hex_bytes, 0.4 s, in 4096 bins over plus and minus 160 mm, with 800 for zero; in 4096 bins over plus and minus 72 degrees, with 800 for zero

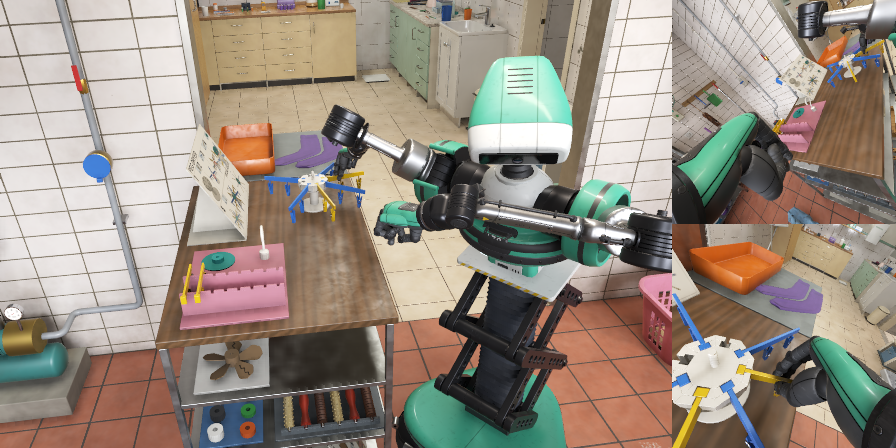R -18 811 1778, -30 95 -2, -15 -3 99, 0, tips 14 39 124, 25 53 125, 8 56 125, -10 43 56, -22 42 51. L 97 602 980, -26 93 25, 69 36 -63, 0, tips 21 -44 80, 17 -48 124, 6 -44 74, -10 -40 66, -22 -39 60. Base. Camera 907, -2 49 87, 100 4 0

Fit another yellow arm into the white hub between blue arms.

7F06457F97627FAA2BFFF81280A7FB800800800800800800800800800800800800800800800800800800FFF800800800800800800800800800800800800800800800800800800
